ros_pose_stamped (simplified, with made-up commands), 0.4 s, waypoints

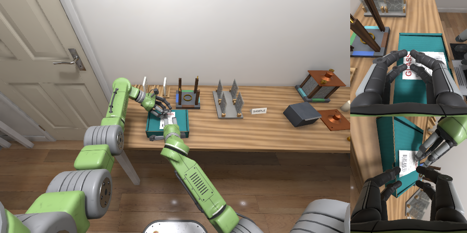R 537 24 934, 80 9 -59, 59 7 80, 32, tips 18 -24 147, 18 24 146, -18 24 146, -18 -24 146. L 656 43 913, 0 -78 -63, -100 1 -1, 4, tips 18 10 146, 18 -10 146, -18 -10 146, -18 11 147. Base. Head 0 52. Camera 106 1 1556, 62 0 -78, 0 -100 0
right_pose: {position: {x: 0.5366, y: 0.0237, z: 0.9335}, orientation: {x: 0.594, y: 0.666, z: 0.335, w: 0.301}}
right_gripper: {position: 0.0316}
right_thumb: {thumb_x: 0.0181, thumb_y: -0.0239, thumb_z: 0.1467}
right_index: {index_x: 0.0184, index_y: 0.0238, index_z: 0.1465}
right_middle: {middle_x: -0.0184, middle_y: 0.0238, middle_z: 0.1464}
right_ring: {ring_x: -0.0184, ring_y: -0.0244, ring_z: 0.1465}
left_pose: {position: {x: 0.6559, y: 0.0432, z: 0.9126}, orientation: {x: 0.635, y: -0.642, z: 0.307, w: 0.302}}
left_gripper: {position: 0.0037}
left_thumb: {thumb_x: 0.0184, thumb_y: 0.0096, thumb_z: 0.1465}
left_index: {index_x: 0.0184, index_y: -0.0101, index_z: 0.1464}
left_middle: {middle_x: -0.0184, middle_y: -0.0101, middle_z: 0.1464}
left_ring: {ring_x: -0.0184, ring_y: 0.0109, ring_z: 0.1467}
base: {forward: 0.0000, left: 0.0000, turn_left: 0.000}
head: {pan: 0.001, tilt: 0.899}

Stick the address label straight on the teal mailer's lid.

right_pose: {position: {x: 0.5495, y: -0.0045, z: 0.9418}, orientation: {x: 0.501, y: 0.749, z: 0.360, w: 0.243}}
right_index: {index_x: 0.0184, index_y: 0.0240, index_z: 0.1470}
right_middle: {middle_x: -0.0184, middle_y: 0.0240, middle_z: 0.1463}
right_ring: {ring_x: -0.0184, ring_y: -0.0243, ring_z: 0.1465}
left_pose: {position: {x: 0.6552, y: 0.0428, z: 0.9064}, orientation: {x: 0.636, y: -0.641, z: 0.303, w: 0.304}}
left_gripper: {position: 0.0038}
left_thumb: {thumb_x: 0.0184, thumb_y: 0.0098, thumb_z: 0.1465}
left_index: {index_x: 0.0184, index_y: -0.0096, index_z: 0.1466}
left_middle: {middle_x: -0.0184, middle_y: -0.0240, middle_z: 0.1514}
left_ring: {ring_x: -0.0184, ring_y: 0.0099, ring_z: 0.1468}
